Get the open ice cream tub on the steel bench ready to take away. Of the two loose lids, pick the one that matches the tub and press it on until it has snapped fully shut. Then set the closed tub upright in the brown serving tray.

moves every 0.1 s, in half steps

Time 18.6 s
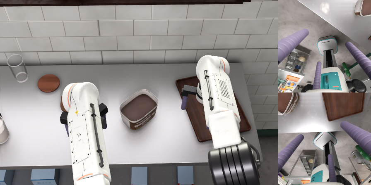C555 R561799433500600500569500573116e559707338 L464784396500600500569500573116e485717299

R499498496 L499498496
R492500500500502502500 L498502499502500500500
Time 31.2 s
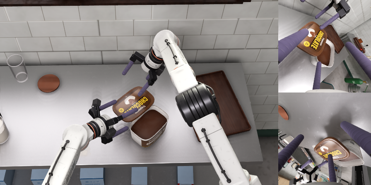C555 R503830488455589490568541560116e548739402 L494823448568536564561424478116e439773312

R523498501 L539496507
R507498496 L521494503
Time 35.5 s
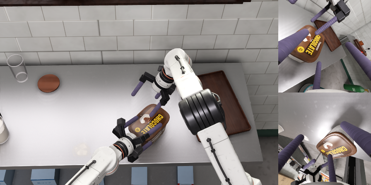C555 R512834465456589485563542565115e548727389 L515826432562534571562424482115e433772304

R501514496 L501514498
R500512498 L500512498
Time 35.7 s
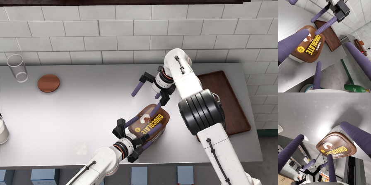C555 R512834465456589485563542565114e547728390 L515827432562534571562424482114e433773304

R500506498 L500506498
R500496498 L500498498
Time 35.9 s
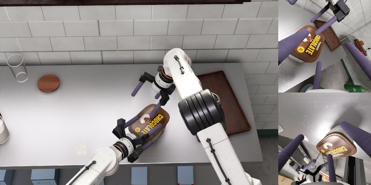C555 R512834465457589485563542565115e547728390 L515827432562534571562424482115e433773304

R501486496e499498496 L500488498
R501482496 L501482498
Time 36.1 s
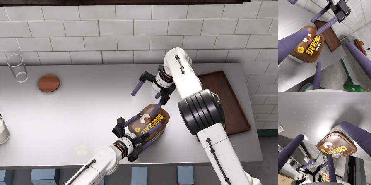C555 R512833465456588485563543565116e547727389 L515825432562535570562423483116e434772304

R499482496 L501482496
R501488496 L501490494
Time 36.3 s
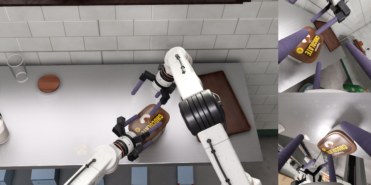C555 R512831465456588485563543565116e548727388 L515824432562535570562423483116e434770304

hold
R500498498
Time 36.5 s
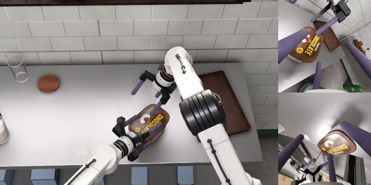C555 R512831465456588485563543565116e548726388 L515824432562535570562423483116e434770304

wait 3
R499496496
L499496496
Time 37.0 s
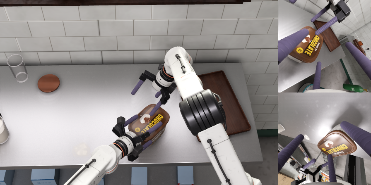C555 R512831465455588485563543565116e548726388 L515824432562535570562423483116e434770304

hold
L499498496
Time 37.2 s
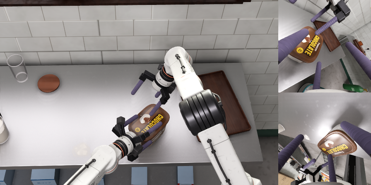C555 R512831465455588485563543565116e548726388 L515824432562535570562423483116e434770303

hold
hold
R504498501 L496498491
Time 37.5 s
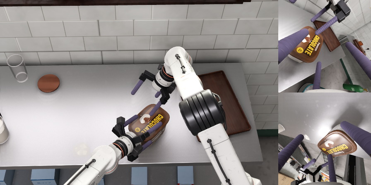C555 R512831465455588485563543565116e548726388 L515824432562535570562423483116e434770303

R510498506 L489498486
R515498513 L481498480
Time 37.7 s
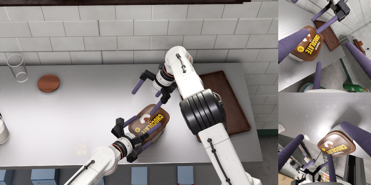C555 R513831466456588485563543565116e549727389 L514824430562535570562423483116e433770302

R521502518 L480502474
R518510516 L482510475500502500500
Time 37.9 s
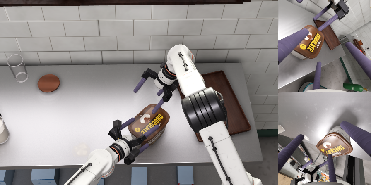C555 R515832468456588485563543565116e550727391 L511824428562534570562423483116e431770299

R513516511 L486518483
R504518501 L494520493
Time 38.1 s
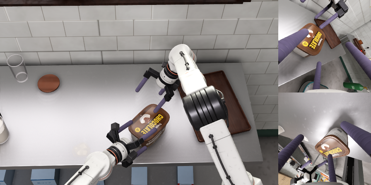C555 R516834470455588485563543565116e551729393 L510826426563535570562423483116e430772298

R496516493e484512504 L504518501
R491510490 L509510504
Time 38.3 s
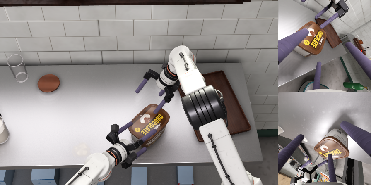C555 R516836469455588485563543565116e549729393 L510829426563535570562423483116e429773298

R491502488 L510502506
R493498487 L507496504
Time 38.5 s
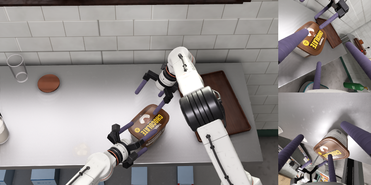C555 R516836469456589485563542566116e548729393 L511829427562535570562423483116e430773299

R491496490500502502500 L507494504
R489488490 L509488504
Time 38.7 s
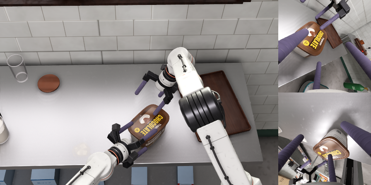C555 R516836468456589486563541566116e548729392 L510829427562536570562423484116e431772299

R492480492 L509478502
R493474489 L511470502
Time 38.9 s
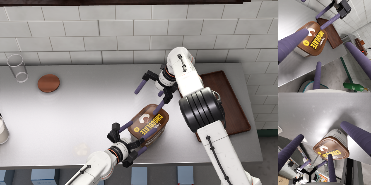C555 R515835468457589486562541567116e548728391 L510828428561537570563424485116e431770299

R494470491 L511468502505504497500
R492476492 L510472500
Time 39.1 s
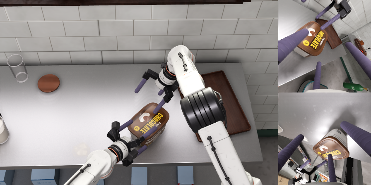C555 R515832468456589486562541567116e549727390 L510825428561536570563424485116e431768299

R492484492 L511480502
hold
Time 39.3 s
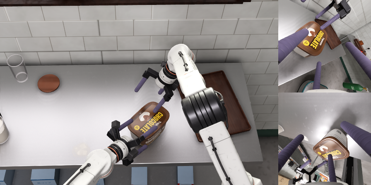C555 R515831468456589486562541567116e550727390 L510824427561536570563423485116e432767299

L511490502
hold
hold
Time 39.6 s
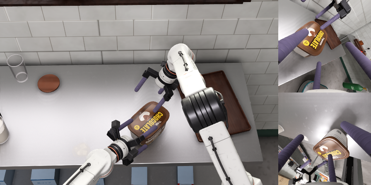C555 R515831468456589486562541567116e550727390 L510824427561536570563423485116e432767299

R500486492 L517482502
R511478495 L528474506
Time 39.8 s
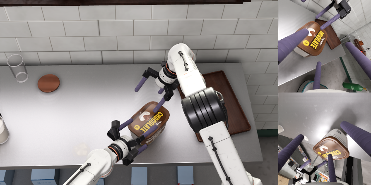C555 R516830468456589486562541567116e550726390 L511823428561536570562423485116e432766299

R529474499e516498507 L547468509507504496500
R546472504e521496510 L562468512
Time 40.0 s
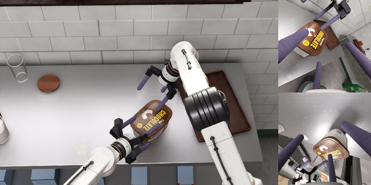C555 R519828469457589486562541567116e552725390 L514821428561536570562423485116e433765300

R561480508e531496517 L579476514509504494500
R572490510e536500524 L588484518
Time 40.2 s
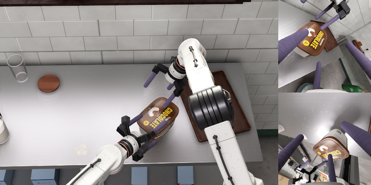C555 R527826471456589487562541567116e555724391 L522818430562534571562423484116e436765304

R576496511e539504528 L593492519509504494500
R576494511e539504528 L593490519509504494500
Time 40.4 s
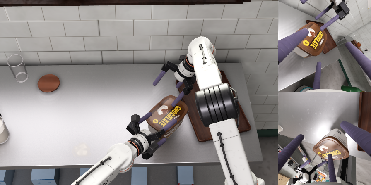C555 R536826473456589486562541567116e559724393 L531819432562533571561422483116e439767309

R576494511e539504528 L592490517509504494500
R576496511e542508529 L592488517511504493500
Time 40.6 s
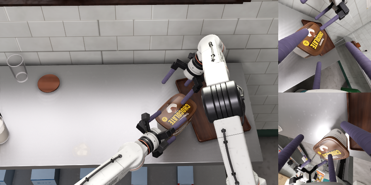C555 R545825476456589486562541567116e564724396 L540818434562532571560422482116e443769314

R576498511e542510529 L592490517508504492500
R576496511e544510529 L592490517508504492500
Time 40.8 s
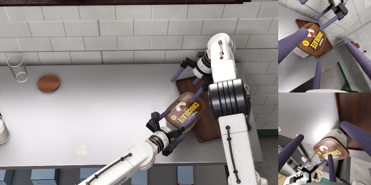C555 R554826478456589486562541567116e568725398 L549818436563530572559421481116e446772319

R576494511e546512528 L593488519
R578496509e546514528 L592490517509504494500
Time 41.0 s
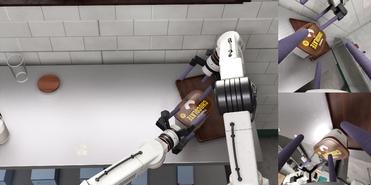C555 R564825480456589486562541567116e573726401 L558818438563528572558421480116e452774324

R578496509e546516528 L592488517511504493500
R574498509e548520530 L590490518511502493500
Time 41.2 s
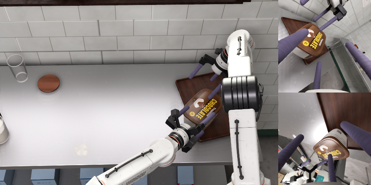C555 R573825482456589486562541567116e578727403 L567818440564526572557421479116e457777329

R568502509e546522528 L584494517509502494500
R557506507e539522526 L573498514509504494500
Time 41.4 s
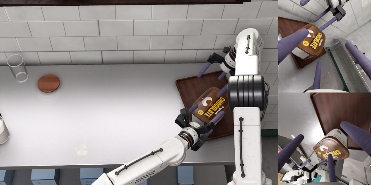C555 R582826484456589486562541567116e583729406 L576819442563525573557421478116e463780333

R535516500 L551508509
R515526494 L530518503
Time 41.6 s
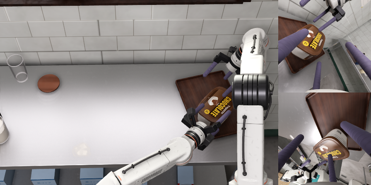C555 R587828485456589486562541567116e586730408 L581821443564524573556420477116e466783335

R501526494 L517520502
R494524493 L511520502
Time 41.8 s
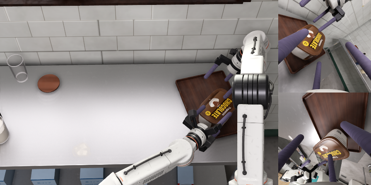C555 R588831485456589486562541567116e586732409 L582824443564524573556420477116e466787336

R494520491 L508514500
R494514491 L508508500
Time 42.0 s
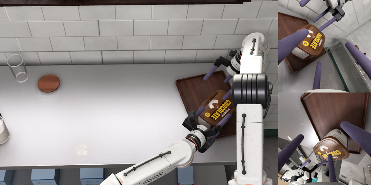C555 R588834486456589486562541567116e586733410 L582826443564524573556420477116e466790336

R494506491 L508502500
R494502491 L508498500
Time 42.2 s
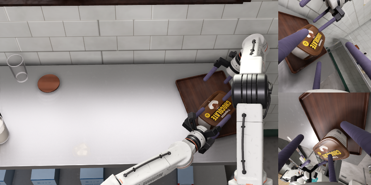C555 R588835485456589486562541567116e586733410 L582827443564523573556420477116e466791336

R494502491
L509498502
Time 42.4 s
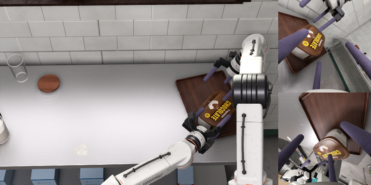C555 R588835485457589486562540567116e586733411 L582827443564523573556421476116e466792336

hold
hold
